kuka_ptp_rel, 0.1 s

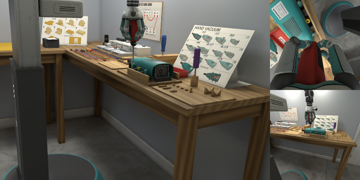R joints 30 19 133 1 27 -131, 391 -187 1053, 2 0 -100, -17 99 0, 37, tips 0 -29 145, 21 -8 145, 14 21 145, -17 19 145, -30 -11 145. Torso joints 856. Base. Camera -278 -1449 1179, 47 84 -27, 88 -47 4

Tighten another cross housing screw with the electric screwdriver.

PTP_REL {A1 0.13, A2 -0.09, A3 -0.32, A4 -0.01, A5 0.41, A6 -0.12}
GRIP(22.8)
